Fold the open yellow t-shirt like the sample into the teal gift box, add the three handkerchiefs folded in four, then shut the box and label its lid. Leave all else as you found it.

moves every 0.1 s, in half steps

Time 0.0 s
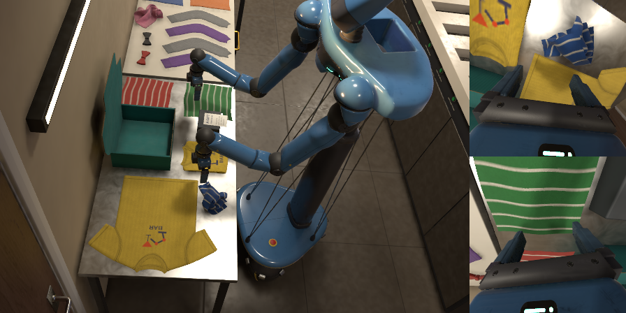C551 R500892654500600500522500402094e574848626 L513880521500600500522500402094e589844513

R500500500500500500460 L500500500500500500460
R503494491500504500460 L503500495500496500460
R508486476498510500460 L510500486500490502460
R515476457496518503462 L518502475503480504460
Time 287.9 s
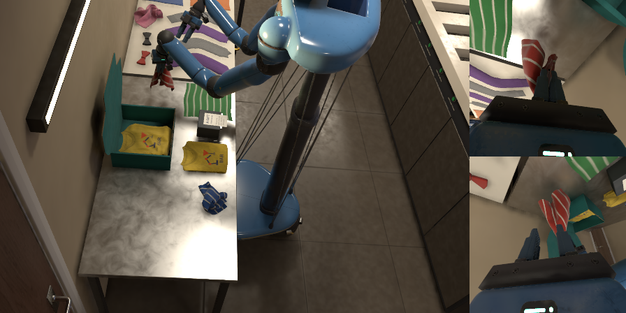C551 R478843693457576451575500434035e563828677 L456858651487597522404493472007e523817587

R500496500497494505500 L503494493509466495500
R500496498496496503500 L505492495513468492500
R500496498496496503500 L505492493514468488500
R499496496498494502500 L507492493514470486500
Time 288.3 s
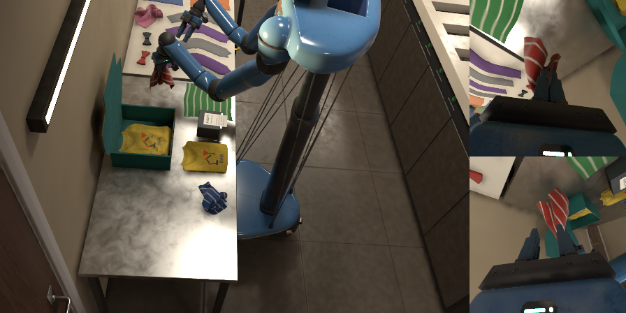C551 R478842693457573447577500437035e562827678 L457857650486595527415502448007e525819584

R501496494498494502500 L505490493516470483500
R501496494498496500500 L505490493516472485500
R501498496498498500500 L504496497509484491500
R500498498 L502500500
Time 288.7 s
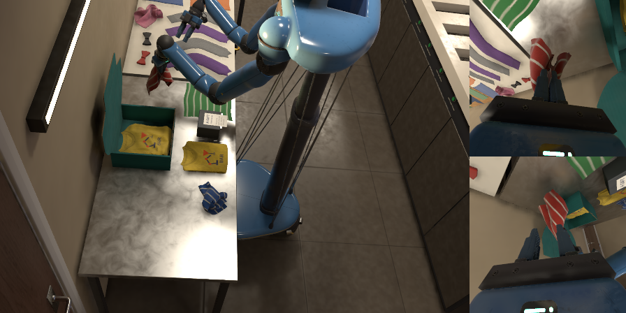C551 R478842692458572445580500439035e562827678 L458855649490594534427516434007e525820581

L500500500500498500500
hold
hold
hold
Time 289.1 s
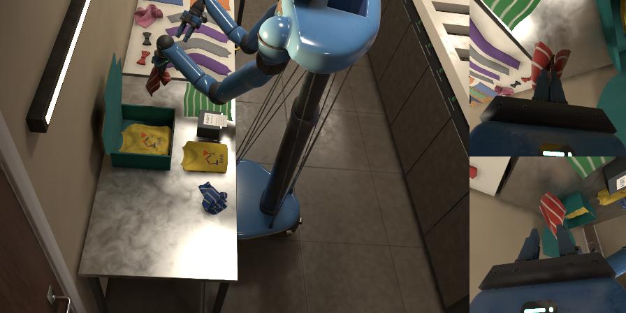C551 R478842692458572445580500439035e562827678 L458855649490594534427516433007e526820581

R499498496500498500500 L503494495507488493500
R499496492498496502500 L505490493514474488500
R500494490496494503500 L507490493516470485500
R501496492498494502500 L505490493516470485500
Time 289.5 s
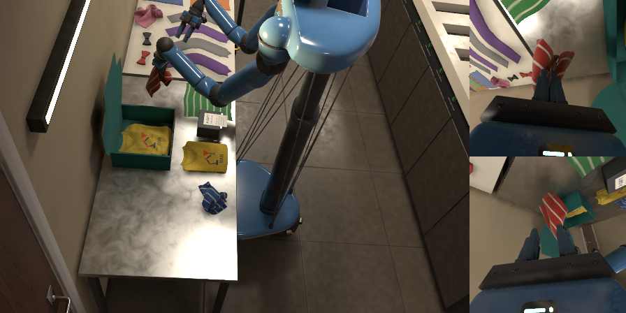C551 R478841690459571443581500442035e561827678 L459854648491591540440527425007e527822579

R499496492498494502500 L505490493516470483500
R498494490496494501500 L505490493518470483500
R498494490496496501500 L503490495518470485500
R498496490498496502500 L503490495516470485500
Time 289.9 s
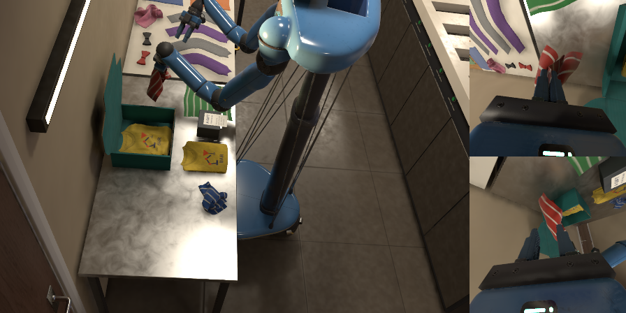C551 R477840688460569440583500445035e561826678 L460852646492587549462543418007e529824575

R498496490498494502500 L503490495516470485500
R498494490498494502500 L503490495516470485500
R498494490498496502500 L499490496516470485500
R498494490496496503500 L500492498516472483500
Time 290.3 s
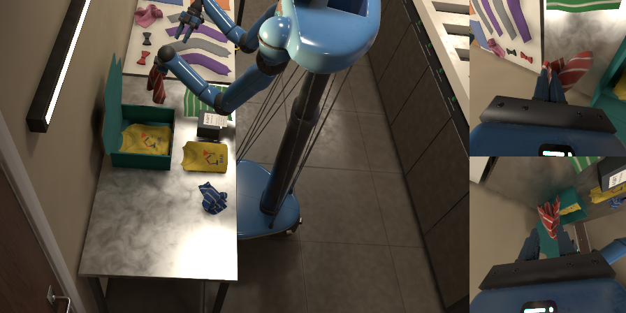C551 R477839686462568438585501448035e560826678 L460850645489581557487556418007e532826572

R499496492498494500500 L502492498513476478500
R499496492500494500500 L504492497508478474500
R497496492500496500500 L504492499506482471500
R497496492498496500500 L504492499505484467500
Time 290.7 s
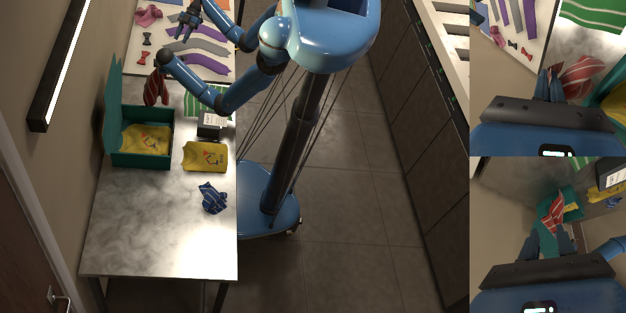C551 R476838684464567435587500451035e559826679 L461848645494579561512562422007e531826571

R499496492500496500500 L504492497505484467500
R498498490500496500500 L504494497505484467500
R498496490500496500500 L504492499505482467500
R499496492500496500500 L504492499505482467500
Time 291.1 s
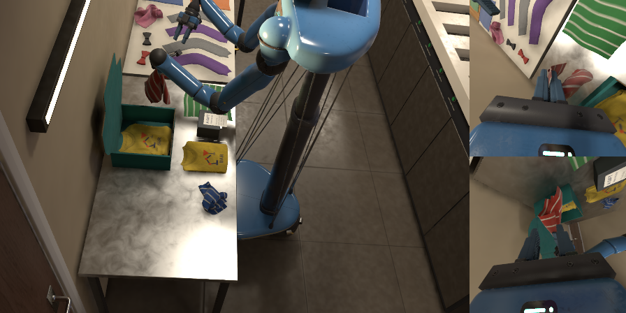C551 R476838683466567434589500454035e558825678 L462847645505576564538558428007e527824571

R499496492500496500500 L504492499505484467500
R496496490500494500500 L504490499505484467500
R496496490 L504492499505484467500
R496496490500496500500 L504492499505484467500
